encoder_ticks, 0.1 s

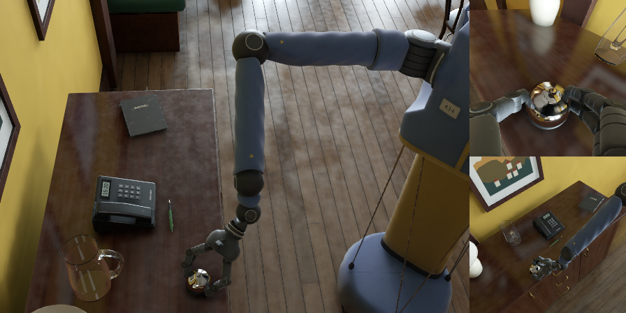R joints 101 46 -128 95 -26 -35 -144, 1016 -365 28, 78 -7 -63, -1 -99 11, 70, tips 0 -47 176, 15 40 172, -15 51 178. Torso joints 853. Camera 1589 235 1515, -52 -43 -74, -65 76 2
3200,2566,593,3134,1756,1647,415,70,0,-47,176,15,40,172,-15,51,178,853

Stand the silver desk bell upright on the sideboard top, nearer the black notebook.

3214,2571,600,3142,1737,1652,420,54,0,-33,174,15,32,170,-15,36,177,853
